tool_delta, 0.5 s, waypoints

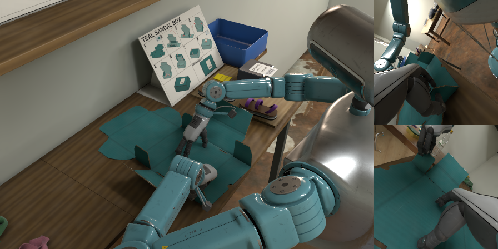R 19 838 894, -2 100 -1, -69 -2 -72, 96, tips 16 -8 123, 21 104 125, 4 106 125. L 32 798 688, -21 96 19, -64 1 -77, 10, tips 18 -29 107, 17 -65 108, 6 -43 74. Base. Camera 853, 0 62 78, 100 1 0

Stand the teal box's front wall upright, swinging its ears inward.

R501498507502501500500t501501501i500502500m499501501 L499500501500500500491t500495500i501509500m500500501
